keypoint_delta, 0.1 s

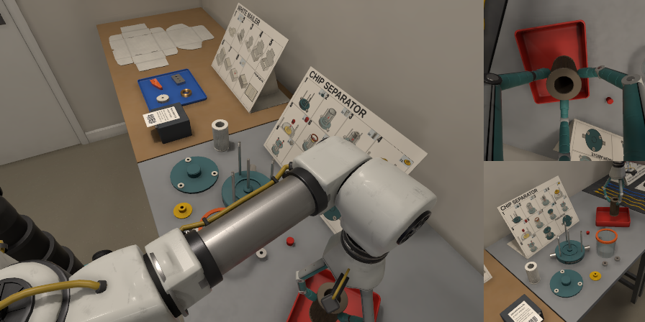R 155 560 192, 0 100 0, -38 0 93, 48, tips 0 -31 198, 26 15 198, -25 15 199. Base. Camera 705, -1 72 70, 100 1 0

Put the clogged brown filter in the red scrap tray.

R500505499494500514506501485t500520496i474485491m526484490 B500500500
